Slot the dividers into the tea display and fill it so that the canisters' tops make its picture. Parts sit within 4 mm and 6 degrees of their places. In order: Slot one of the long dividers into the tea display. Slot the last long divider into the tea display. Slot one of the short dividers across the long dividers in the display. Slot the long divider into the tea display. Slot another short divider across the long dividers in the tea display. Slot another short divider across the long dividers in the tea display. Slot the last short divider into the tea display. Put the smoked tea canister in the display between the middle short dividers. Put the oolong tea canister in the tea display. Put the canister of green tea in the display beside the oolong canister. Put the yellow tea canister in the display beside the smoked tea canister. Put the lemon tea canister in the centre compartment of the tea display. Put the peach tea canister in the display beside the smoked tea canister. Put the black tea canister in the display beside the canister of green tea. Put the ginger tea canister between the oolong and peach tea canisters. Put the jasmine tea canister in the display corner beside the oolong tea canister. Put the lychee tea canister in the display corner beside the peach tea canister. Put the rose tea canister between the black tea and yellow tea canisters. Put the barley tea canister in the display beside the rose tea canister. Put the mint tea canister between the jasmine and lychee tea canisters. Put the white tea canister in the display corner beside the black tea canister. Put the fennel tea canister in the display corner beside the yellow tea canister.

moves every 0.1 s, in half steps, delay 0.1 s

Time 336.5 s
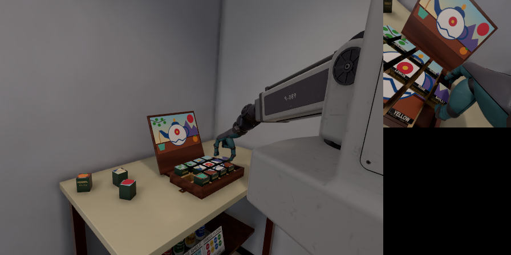C513 R542583471501600501429500571064t515508622i524588623m507588623r492531578l482532570e568526431

R425472464497494500500
R409474458497492500500
R402476454497490500500
R403478453499490502500
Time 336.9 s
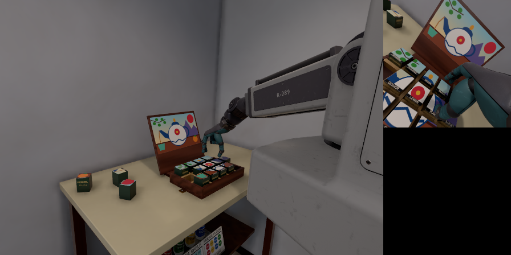C513 R525577464501600500426501567064t515508622i524588623m507588623r492531578l482532570e557521426

R401480452499490502500
R400482453497492500500
R398486456497492500500
R398490459499494502500
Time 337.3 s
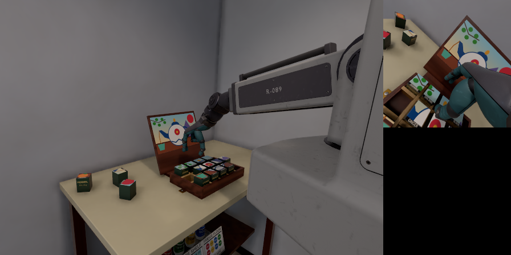C513 R504572453501600499422502562064t515508622i524588623m507588623r492531578l482532570e541517419

R397492461499494502500
R396496462
R395500467
R395504470
